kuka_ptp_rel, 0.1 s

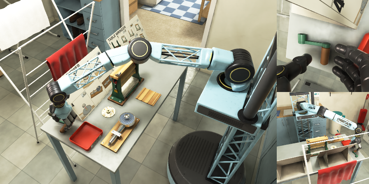R joints -19 81 50 46 -61 65 -134, 847 538 71, 16 0 -99, -97 -20 -16, 50, tips 0 -38 176, 30 35 178, 0 35 178, -30 35 178. Torso joints 584. Camera 64 1009 1160, 34 -60 -73, -87 -49 0

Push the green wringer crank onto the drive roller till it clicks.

PTP_REL {A1 -0.83, A2 1.06, A3 0.27, A4 -2.56, A5 0.87, A6 1.44, A7 -0.51}
GRIP(41.5)
SET_thumb({thumb_x 0.0, thumb_y 2.0, thumb_z 0.0})
SET_index({index_x 0.0, index_y -3.0, index_z 0.0})
SET_middle({middle_x 0.0, middle_y -2.0, middle_z 0.0})
SET_ring({ring_x 0.0, ring_y -2.0, ring_z 0.0})
